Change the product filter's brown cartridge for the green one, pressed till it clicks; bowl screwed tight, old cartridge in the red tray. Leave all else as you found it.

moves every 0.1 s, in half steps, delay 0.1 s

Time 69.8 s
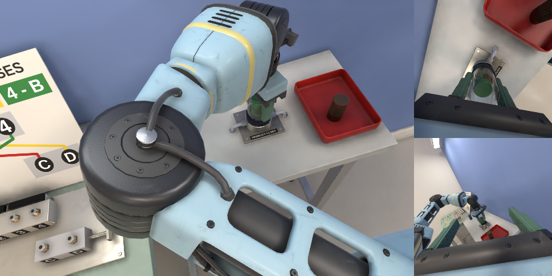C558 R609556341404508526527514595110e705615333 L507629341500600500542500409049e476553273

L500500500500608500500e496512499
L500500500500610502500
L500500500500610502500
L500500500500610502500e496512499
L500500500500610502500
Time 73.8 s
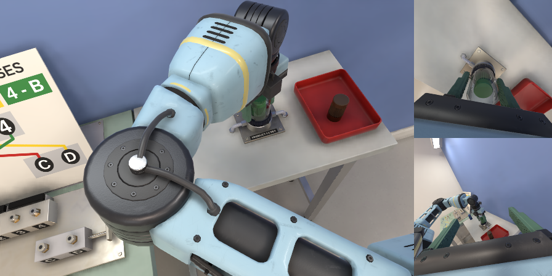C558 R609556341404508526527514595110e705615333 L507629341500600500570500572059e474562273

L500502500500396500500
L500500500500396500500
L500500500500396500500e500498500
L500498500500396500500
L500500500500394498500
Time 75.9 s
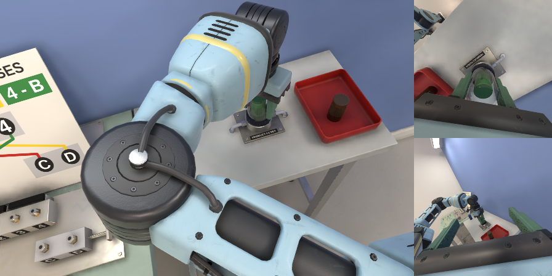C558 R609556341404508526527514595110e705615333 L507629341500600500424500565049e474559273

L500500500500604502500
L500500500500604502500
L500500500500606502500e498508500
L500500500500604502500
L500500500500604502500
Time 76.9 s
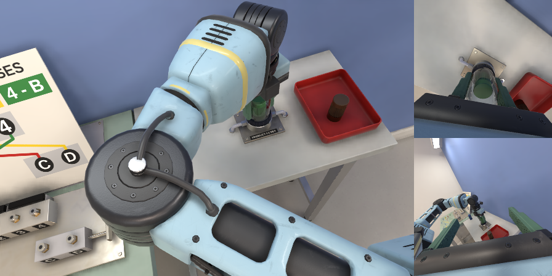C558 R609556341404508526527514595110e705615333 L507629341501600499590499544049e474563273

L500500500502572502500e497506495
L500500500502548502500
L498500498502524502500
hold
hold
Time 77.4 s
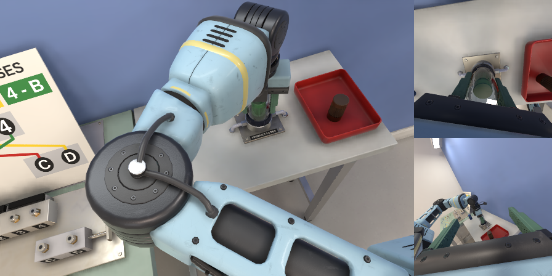C558 R609556341404508526527514595110e705615333 L507629341500600500600500491049e473564273

L500500500500506502519
hold
hold
hold
L500494500500500500504
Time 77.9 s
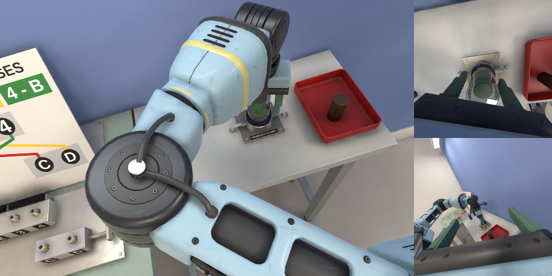C558 R609556341404508526527514595110e705615333 L507629341500600500599500489068e473563273

L500472500500496500500
L498444498500490500506
L500420498500484500500
L503410492502480500507
L510420475510476502500e493478468
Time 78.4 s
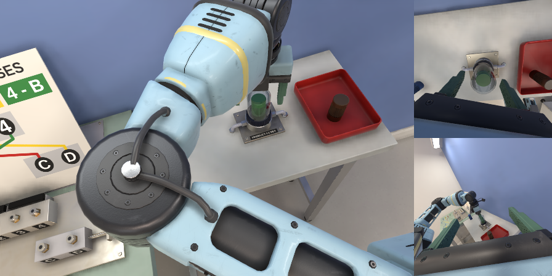C558 R609556341404508526527514595110e705615333 L507618341500600500600500496078e474559272

L518436456515472505506e486488453
L520454445521472506500e483496444
L525468439523472506506
L525474437525472506500
L524476441524476504503
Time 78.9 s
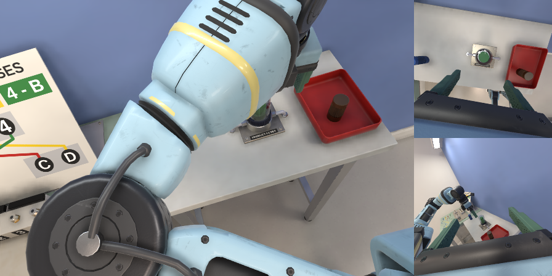C558 R609556341404508526527514595110e705615333 L512602330494599516598503521097e470556259

L521480451520480501500
L514484464514484500500
L507492481
L503498494502498500500
hold
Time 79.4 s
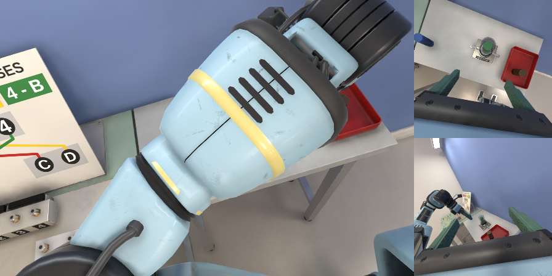C558 R609556341404508526527514595110e705615333 L516597318488595530593500538100e468556249

hold
hold
hold
hold
hold
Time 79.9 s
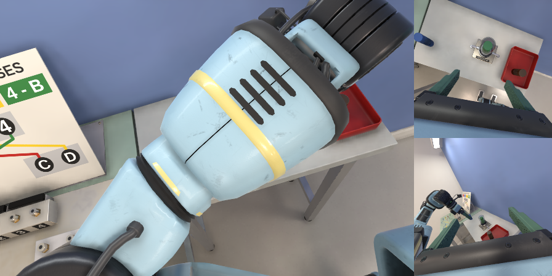C558 R609556341404508526527514595110e705615333 L517597318488594530593500538100e468556249

hold
hold
hold
hold
hold
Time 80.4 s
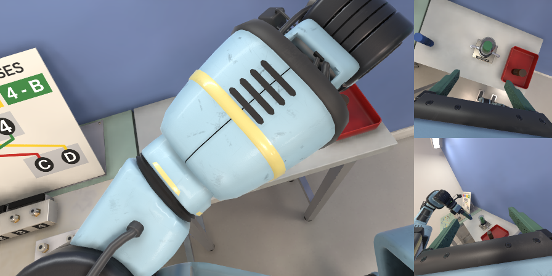C558 R609556341404508526527514595110e705615333 L517597318488595530593500538100e468556249

done
